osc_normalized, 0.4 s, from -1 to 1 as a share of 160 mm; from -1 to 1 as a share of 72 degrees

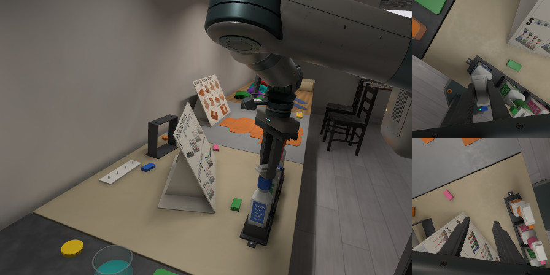R 528 -293 325, 13 -8 -99, -87 48 -15, 51. L 411 123 213, 0 -1 -100, 68 -73 1, 27. Base. Camera 348 840 563, 31 -88 -36, -93 -36 9

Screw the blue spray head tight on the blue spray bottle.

[0.000, 0.000, 0.000, 0.000, 0.000, 0.000, 0.21, 0.001, -0.004, -0.001, -0.003, -0.003, -0.497, 0.03, 0.000, 0.000, 0.000]
